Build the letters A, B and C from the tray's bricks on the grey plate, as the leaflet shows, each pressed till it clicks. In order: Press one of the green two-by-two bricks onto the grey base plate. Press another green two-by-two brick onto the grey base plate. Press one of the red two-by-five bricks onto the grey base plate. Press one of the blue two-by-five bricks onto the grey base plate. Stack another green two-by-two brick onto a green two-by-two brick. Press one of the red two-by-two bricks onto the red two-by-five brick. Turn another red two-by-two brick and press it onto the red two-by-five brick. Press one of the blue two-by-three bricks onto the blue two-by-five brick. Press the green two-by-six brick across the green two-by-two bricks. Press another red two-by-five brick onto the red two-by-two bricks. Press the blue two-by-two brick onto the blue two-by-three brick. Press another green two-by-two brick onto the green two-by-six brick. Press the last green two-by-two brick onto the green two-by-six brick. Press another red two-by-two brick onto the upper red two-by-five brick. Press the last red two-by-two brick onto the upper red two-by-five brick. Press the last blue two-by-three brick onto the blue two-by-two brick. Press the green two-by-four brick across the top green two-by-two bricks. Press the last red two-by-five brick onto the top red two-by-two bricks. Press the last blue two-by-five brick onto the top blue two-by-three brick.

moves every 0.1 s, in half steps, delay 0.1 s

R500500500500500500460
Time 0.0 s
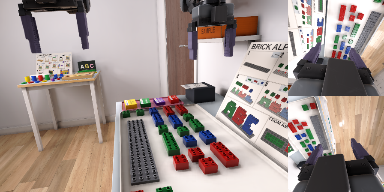C516 R454501352500600500401500486094e438455441 L546513379500600500401500486094e555457469

R505500509500506500460 L497500510
R513502523500518500460 L493500527
R523506546500528500460 L488502554
R534508569500532500470 L482500574
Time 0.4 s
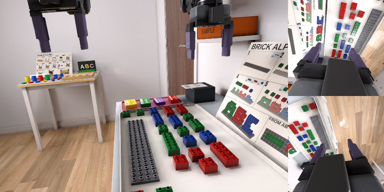C516 R456501354500600500400500493074e438455443 L545513382500600500401500486094e555458472

R539510582500534500500 L478500589
R541510582500536500500 L478502593
R536508566500534500500 L480500577
R525504547502530500500 L488500554
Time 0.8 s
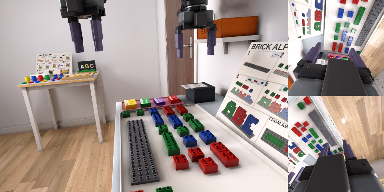C516 R464503371500600500402500519044e434458456 L541513400500600500401500486094e558458489

R513500525500520500500 L493500527
R505500509 L497500508
hold
hold
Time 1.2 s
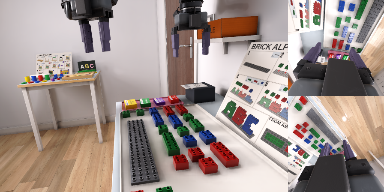C516 R468503378500600500406500534044e431458460 L539513408500600500401500486094e560457496

L500500500
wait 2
B499498504
B498496511
B496493519
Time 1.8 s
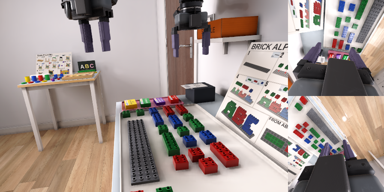C516 R468503378500600500406500533044e431458459 L539513408500600500401500486094e560457497

B495490525
B494488532
B493486539
B491483545
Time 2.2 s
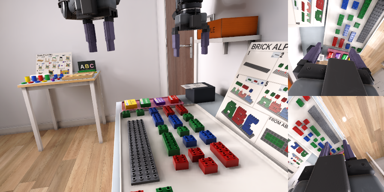C516 R471503378500600500403500526044e428458456 L540513413500600500402500479094e554457503

B490480551
B490478556
B489477561
B488475566
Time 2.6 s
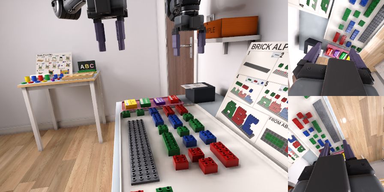C516 R479503378500600500401500511044e424458449 L541513424500600500407500464094e541457515

B488473570
B487471573
R500500498 B486470576
B486470579
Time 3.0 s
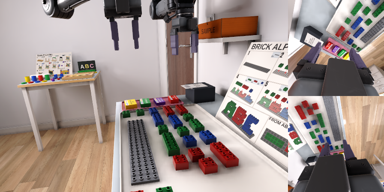C516 R489503381500600500401500489044e420458438 L540513439500600500417500444094e520457528

B486469581
B486469581
B486468581
B486468581
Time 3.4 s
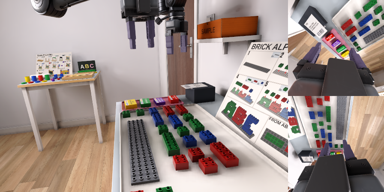C516 R499503386500600499406500465044e419458425 L534513456500600500433500426094e493457537

B486469581
B486470579
R502500502502500500500 B487470577
R500500500 B487471574
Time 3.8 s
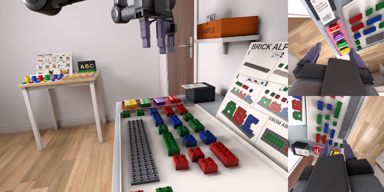C516 R508503395500600499418500443044e420458412 L525513471500600500454500411094e465457538

B488473570
B488475566
B489476563
B489478558
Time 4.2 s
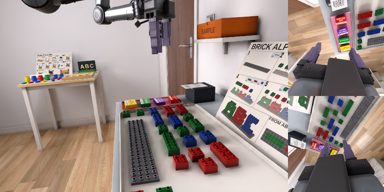C516 R514503403500600500433500426044e425458401 L514513481500600500475500403094e440457534

B490480552
B492483546
B493485540
B494487533
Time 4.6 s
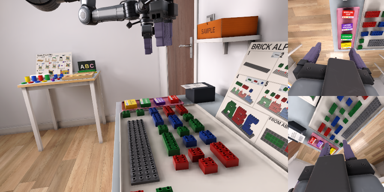C516 R517503411500600500446500416044e430458394 L504513487500600500491500400094e423457527

B495490526
B496493520
B497495513
B498498506
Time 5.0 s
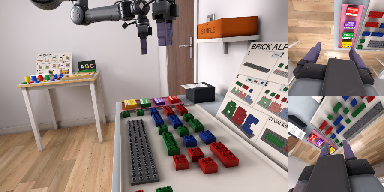C516 R519503415500600500453500411044e433458390 L499513490500600500500500400094e414457523

hold
hold
hold
hold
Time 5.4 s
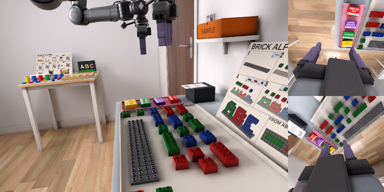C516 R519503415500600500454500411044e433458390 L498513490500600500501500400094e413457522

hold
hold
R500506500 L500506500
R500516500e500516500 L500516500e500516500
R500530500e500534500 L500530500e500534500
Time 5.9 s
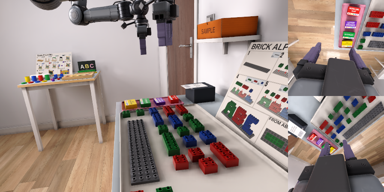C516 R519504415500600500454500411044e433458390 L498514490500600500501500400094e413457522

R500540500e500542500 L500540500e500542500
R500548500e498540500 L500548500e500540500
R500548500e498540502 L500548500e500540500
R500544500e500540500 L500542500e500540500
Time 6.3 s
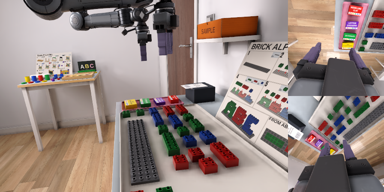C516 R519511415500600500454500411044e433466390 L498521490500600500501500400094e413465522

R500540500e500540500 L500540500e500540500
R500538500e500540500 L500538500e500540500
R500540500e500540500 L500542500e500540500
R500540500e500540500 L500542500e500540500
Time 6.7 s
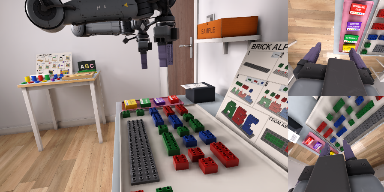C516 R519522415500600500454500411044e433475390 L498532490500600500501500400094e413474522

R500538500e500540500 L500538500e500540500
R500538500e500540500 L500538500e500540500
R500540500e500540500 L500540500e500540500
R500540500e500540500 L500538500e500540500
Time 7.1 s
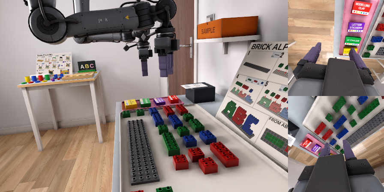C516 R519531415500600500454500411044e433484390 L498541490500600500501500400094e413483522

R500532500e502540498 L500532500e500540500
R500520500e502534498 L500520500e500534500
Re502516498 L500508500
hold
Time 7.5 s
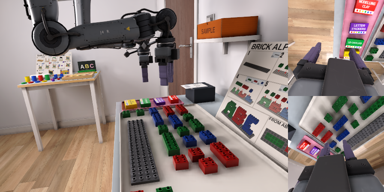C516 R519538415500600500454500411044e433493390 L498548490500600500501500400094e413491522

hold
hold
hold
R496506502
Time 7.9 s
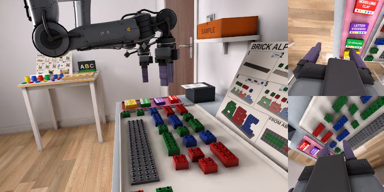C516 R519538415500600500454500411044e433493390 L498548490500600500501500400094e413492522

R491510507500502500500
R481516512500510500500
R474522515500518500500
R468530520500522500500
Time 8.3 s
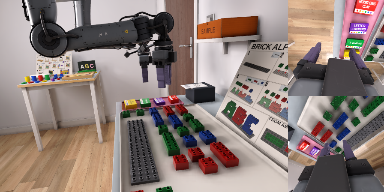C516 R517540417500600500451500413044e431493389 L498548490500600500501500400094e413492522

R464534522500526500500
R460536523500530500500
R460536525500532500500
R462534524500532500500
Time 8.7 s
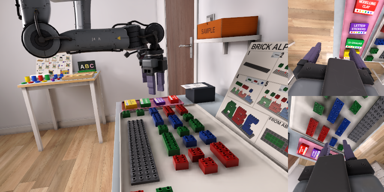C516 R508548422500600500433500426044e426493388 L498548490500600500501500400094e413492522

R462534524500532500500
R462534522500534500500
R462536522500534500500
R462536524500532500500
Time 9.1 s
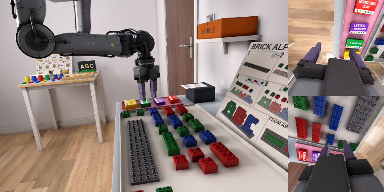C516 R500555427500600500418500443044e421493388 L498548490500600500501500400094e413492522

R462534524500532500500
R468532520500530500500
R476530515500528500500
R485524510500524500500
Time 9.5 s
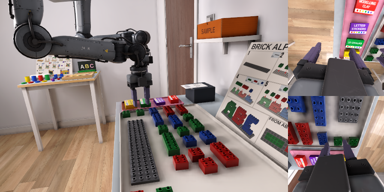C516 R492563432500600500406500465044e417492391 L498548490500600500501500400094e413492522

R492514505500520500500
R498506500500512500500
hold
hold
